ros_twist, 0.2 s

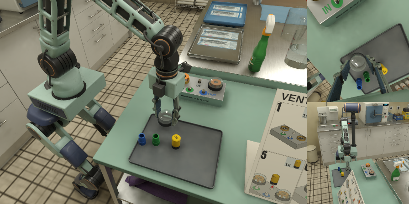R 502 -7 917, 1 0 -100, 98 -18 1, 57. Base. Camera 691 -461 1452, -34 64 -69, 90 44 -3

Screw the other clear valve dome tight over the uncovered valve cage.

twist: {linear: {x: -0.074, y: 0.175, z: 0.102}, angular: {x: -0.01, y: 0.00, z: 1.84}}
gripper: {position: 0.054}
cmd_vel: {linear: {x: 0.000, y: 0.000}, angular: {z: 0.00}}
